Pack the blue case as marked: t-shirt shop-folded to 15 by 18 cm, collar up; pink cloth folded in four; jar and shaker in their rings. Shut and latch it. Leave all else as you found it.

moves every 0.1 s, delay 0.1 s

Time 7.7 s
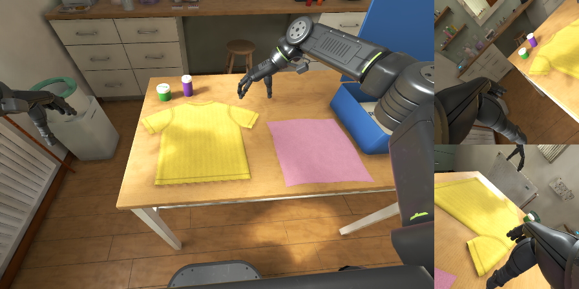C552 R531592376500600500400500500081t513493604i518587605m503588605r490589602l476587586e584546311 L411575323500600500504500400081t513507604i518413605m503412605r490412602l476413586e372543236

R501505499t500505501m500499500r500498500l500498501 L543501494500517500500t500499500i500502500m500501500r500503500l500502501
R500505499t500515503i500494502m500496501r500496500l500497502 L548502493500519500500t500492501i500503500m500503500r500504500l500503502
R500506499t500501500i500500499m500497500r500497500l500498501 L550503493500520499500t500508498i500495498r500502500l500501501
R500506499t500508501i500499500m500497500r500496500l500497501 L551504493500520499500t500503499i500501499m500504500r500504500l500503501
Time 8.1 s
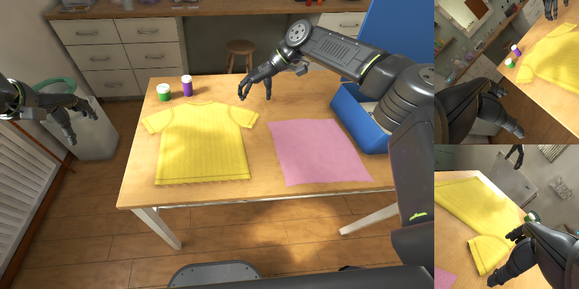C552 R531594375500600500400500500073t513498606i517582607m503586605r490585602l476585587e584547311 L424575321499600500486500401069t513499606i518419606m503416606r490416602l476416588e373539240

R501506499t500494498i500504498m500499499r500498500l501500500 L551505493500520499500i500502499m500504500l500503501
R501505499t500499499i500498499m500496500r500497500l500500501 L550506493500520499500t500500499i500504500m500505500r500505500l500501501
R501505499t500503500i500497500m500497500l500498501 L550507493500520499500t500498499i500503500m500504500l500502501
R500505499t500499499i500499500r500498500l500501500 L549508494500520499500t500498499i500504500m500505500r500504500l501504502
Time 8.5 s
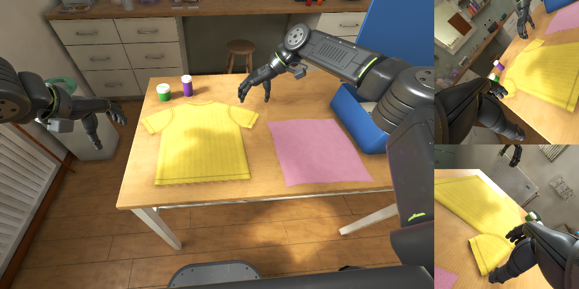C552 R531596375500600500400500500070t513499605i517582605m503582605r490582602l477584588e584548311 L441577320499600500463500407068t513501605i518421605m503421605r490420602l476419589e375533248

R500506499t500499500i500499500r500497500l500499501 L549508494500520499500t500496500r500503500
R500506498t500510500i500493500m500496500r500496500l500495502 L549509494500520499500t500493501i500504501r500504500l500505502
R500506498t500501500i500499500m500498500r500498500l500501500 L548510494500520499500t501479499i500510500m500505499
R500506498t500501499i500496500m500495500r500496500l500498501 L548510495501520499500t500496500i500504500m500505500r500504500l500503501
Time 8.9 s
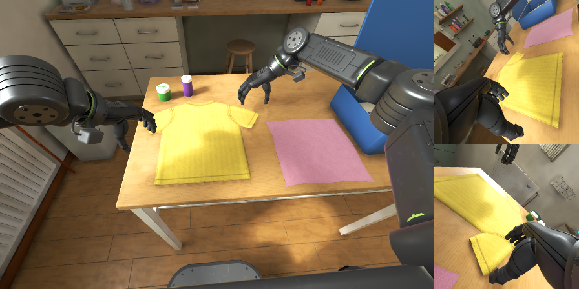C552 R531598375500600500400500500064t513502605i517578606m503579605r490578602l477581589e584549311 L457580318499600500443499418059t513497605i518425606m503425605r490425602l477423591e380528259

R500505499t500498500i500499500m500499500l500496502 L547511495501520499500t500500499i500502499r500503500l500503500
R500505499t500512500i500493500m500496500r500496500l500492503 L547512495500520499500t500499499i500502499m500504500r500505500l500505500e527493537
R500505499t500503500i500497500m500496500l500499500 L546513495500520499500t499500500i500502500m500502500r500502500l500500499e531494537
R501506499t500505500i500497500m500497500r500497500l500497500 L546513495500520499500t500494500i500504500m500502500r500505500l500503500
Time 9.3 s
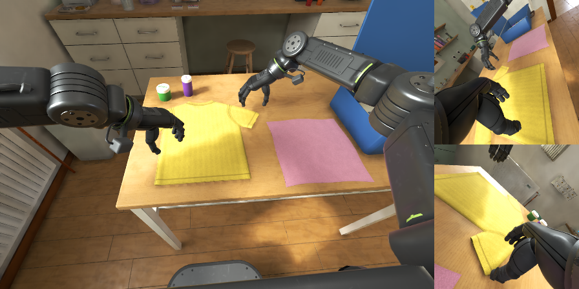C552 R531600375500600500400500500056t513506605i517574606m504576605r490574602l476576591e584550311 L473584317500600500426500433046t513489604i518431605m504431605r490430602l477429592e388525272

R501506499t501518497i500490499m500493499l500497500 L546513496501520499500t501482497i500510499m500505499l500503500
R500506499t500501500i500497500m500496500r500496500l500495501 L546514496500520499500t500497500i500504500m500505500r500504500l500505500
R500506498t500506499i500495500m500495500e498501501 L545515496500520499500t500495499i500504500r500503500
R500505498t499493500i500501500r500496500l500496500e498500501 L545516496500519499500t499507502i500498501l500502500
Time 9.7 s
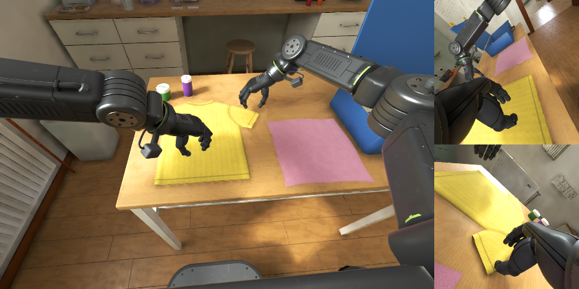C552 R531602375500600500400500500036t513519604i517565605m504569605r490571602l476572592e583551311 L488588316500600500412499452027t513477603i518439605m504436605r490434602l477433592e399524284

R500505499t500496500 L544519496501518499500t500505501
R500505499t500497500i500499500m500498500r500497500l500497500 L543523497501517499500t500504501i500499500m500501500r500501500l500502500
R499505499i500499500 L540526498501515499500t500501500r500501500e538518526
R500505499t500502500i500498500m500498500r500498500l500498500 L536528498501514499500i500501500m500501500r500501500
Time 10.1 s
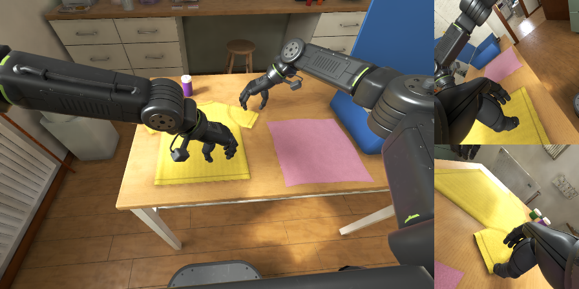C552 R531604375500600500400500500040t513513604i517566605m504566605r490567602l476568592e583551311 L503595315500600499404500472034t513483605i518438605m504437605r490436602l477435592e411528295

R500504498t500506500i500497500 L530526498501512499500r500501500
R500503498t500501500i500499500m500499500r500499500 L524522498501510500500
Rt500505500i500497500m500498500 L517516498500507500500
R499500499t500498500i500501500m500499500 L512510499
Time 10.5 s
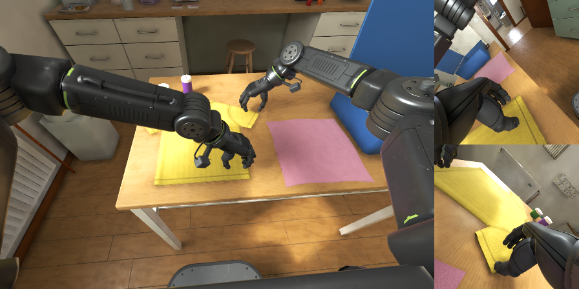C552 R531606375500600500400500500034t513517604i517563605m504564605r490565602l477566592e583552311 L514603314500600500401500487033t513483605i518438605m504438605r490437602l477436592e422534301

R499500499 L506505499501502499500
hold
Rt500499500
L499500499500500500500
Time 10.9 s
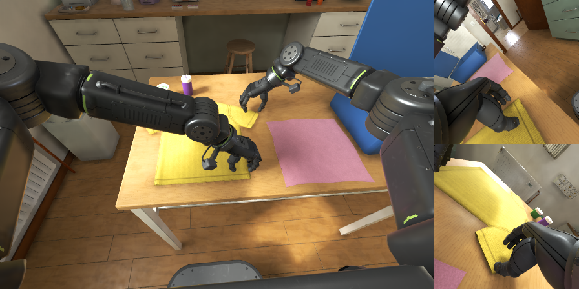C552 R531607375500600500400500500036t513515604i517564605m504563605r490565602l476566592e583552311 L517606314500600500400500491033t513483605i518438605m504438605r490438602l477436592e425536303

hold
hold
hold
hold
hold
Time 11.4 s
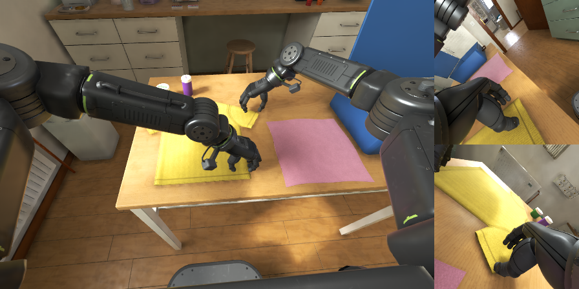C552 R531607375500600500400500500036t513515604i517564605m504563605r490565602l476566592e583553311 L517606315500600500400500491033t513483605i518438605m504438605r490438602l477436592e425537303

R498498498 L499499498
hold
hold
R499499499
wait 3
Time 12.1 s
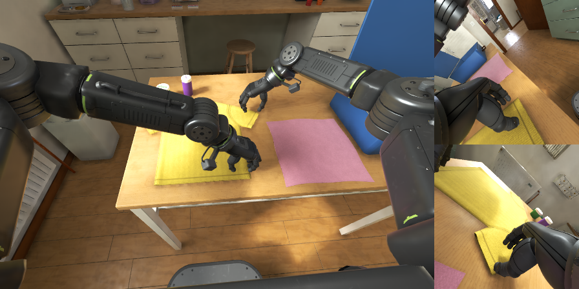C552 R530606375500600500400500500036t513515604i517564605m504563605r490565602l476566592e583552311 L517606314500600500400500491033t513483605i518438605m504438605r490438602l477436592e425536303

R500501498 L500501499
R500503498 L500503499
R500505498 L500506499
R499507499 L500507499
R499508499 L500508498
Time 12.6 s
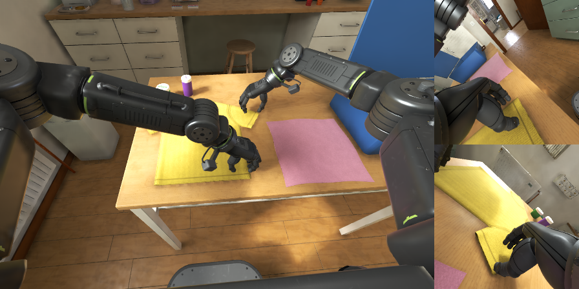C552 R531607375500600500400500500036t513515604i517564605m504563605r490565602l476566592e583553311 L517607314500600500400500491033t513483605i518438605m504438605r490438602l477436592e425537303

R499508498 L501508498
R500506498 L501507499
R500505498 L500506499
hold
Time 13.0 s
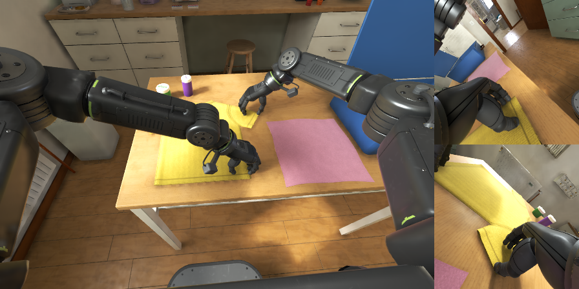C552 R530610375500600500400500500036t513515604i517564605m504563605r490565602l476566592e583554311 L517610314500600500400500491033t513483605i518438605m504438605r490438602l477436592e426539304

hold
L500500499
hold
L500500499
hold
Rm500501500
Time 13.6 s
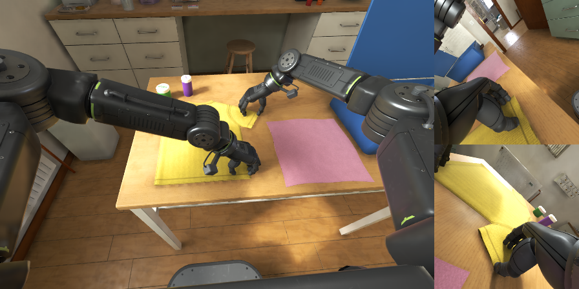C552 R531611375500600500400500500036t512515604i517564605m504563605r490565602l476566592e583555311 L517611314500600500400500491033t513483605i518439605m504438605r490438602l477436592e426539304

R499501499 L499501499
Rt500505500i500497500m500499500r500495500l500495500 Lt500495499i500503500m500501500r500504500l500504500
R498501499t501517496i500491498m500496499r500494500l500494500 L498501499t501484496i500508498m500504499r500506500l500506500
R497501498t503530490i500484496m500492498r500494500 L497501499t503472491i500515496m500507498
R496501498t504536484i500480494m500488497r500495500l500496500 L497501499t504465483i499520493m500511496r500504500l500504500
R496500498i500484495m500489498r500495500l500495500 L497500499t503474486i499516494m500510497r500504500l500504500
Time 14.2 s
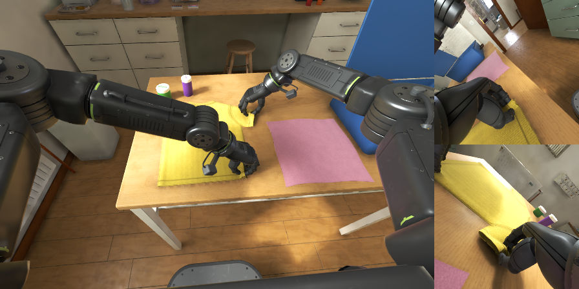C552 R530611375500600500400500500005t514537599i517552603m504557603r490558602l476560592e582555311 L517611314500600500400500491004t514463599i517450603m504443604r490443602l477442592e426540304

Rt502513495i499488497r500495500l501494500 L497499498t502485493i500512496m500507499r500505500l500505500
R497499499t502511495i499487496m500494499r500495500l501494500 L497499498t503486493i500514495r500504500
R496499499t501507498i499489497m500495499r500495500l500495500 L497500499t502488494i500513496m500505499r500504500l500504500
R496500499t501505498i500489497m500495499r500495500l500496500 L496500499t502487494i499514496m500506499r500504500l500504500
